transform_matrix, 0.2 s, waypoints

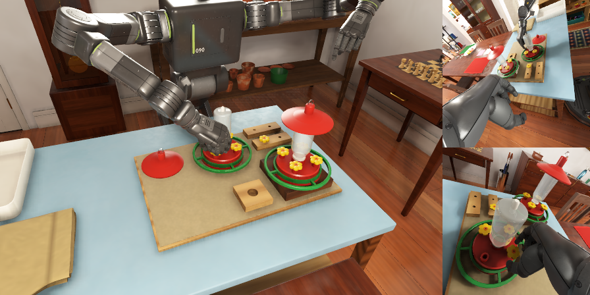R 508 -167 874, -19 15 -97, 58 82 1, 26, tips 15 18 124, 15 75 125, 6 43 74, -10 41 65, -22 40 59. L 418 326 1052, -15 -9 -98, -51 86 0, 26, tips 15 -18 124, 15 -76 126, 6 -44 74, -10 -40 66, -21 -39 59. Base. Camera 1129 -451 1405, -71 35 -61, 43 90 1
right matrix: -0.794 0.577 -0.192 0.508 0.557 0.817 0.150 -0.167 0.243 0.012 -0.970 0.874; gripper: 0.026; thumb: 0.015 0.018 0.124; index: 0.015 0.075 0.125; middle: 0.006 0.043 0.074; ring: -0.010 0.041 0.065; little: -0.022 0.040 0.059
left matrix: -0.844 -0.514 -0.152 0.418 -0.506 0.858 -0.089 0.326 0.176 0.002 -0.984 1.052; gripper: 0.026; thumb: 0.015 -0.018 0.124; index: 0.015 -0.076 0.126; middle: 0.006 -0.044 0.074; ring: -0.010 -0.040 0.066; little: -0.021 -0.039 0.059
base: 0.000 0.000 0.000

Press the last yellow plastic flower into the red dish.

right matrix: -0.836 0.519 -0.177 0.514 0.504 0.854 0.129 -0.167 0.218 0.019 -0.976 0.914; little: -0.021 0.040 0.059
left matrix: -0.844 -0.514 -0.151 0.418 -0.506 0.858 -0.090 0.325 0.176 0.001 -0.984 1.052; gripper: 0.027; index: 0.015 -0.075 0.126
